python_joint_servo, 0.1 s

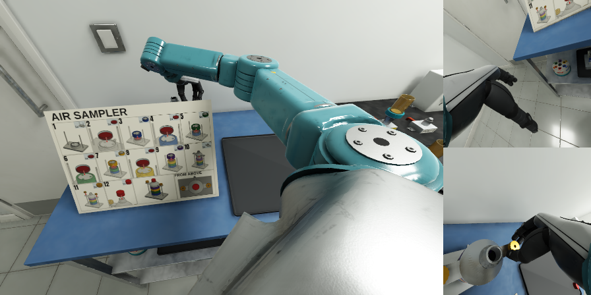R joints 91 45 -79 66 48 -109 109, 576 -467 1003, 0 0 -100, -9 -100 0, 25, tips 14 26 125, 21 66 125, 4 66 125. L joints 5 10 -12 144 1 -107 16, 364 196 892, -6 0 -100, -100 0 6, 96, tips 15 12 123, 21 -106 124, 4 -106 125. Torso joints 304. Base. Head -53 46. Camera 118 -64 1361, 42 -55 -72, -80 -61 0
right.servo_j([1.584, 0.777, -1.376, 1.151, 0.837, -1.894, 1.896])
right.gripper.move(0.025)
right.move_thumb(0.014, 0.026, 0.125)
right.move_index(0.021, 0.066, 0.125)
right.move_middle(0.004, 0.066, 0.125)
left.servo_j([0.081, 0.174, -0.217, 2.512, 0.009, -1.859, 0.279])
left.gripper.move(0.096)
left.move_thumb(0.015, 0.012, 0.123)
left.move_index(0.021, -0.106, 0.124)
left.move_middle(0.004, -0.106, 0.125)
torso.move(0.304)
base.move(0.000, 0.000, 0.000)
head.move(-0.919, 0.801)

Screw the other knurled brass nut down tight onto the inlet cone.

right.servo_j([1.555, 0.951, -1.368, 1.426, 0.824, -1.698, 1.619])
right.gripper.move(0.026)
right.move_thumb(0.014, 0.025, 0.125)
right.move_index(0.021, 0.067, 0.125)
right.move_middle(0.004, 0.067, 0.125)
left.servo_j([0.081, 0.174, -0.218, 2.512, 0.007, -1.859, 0.279])
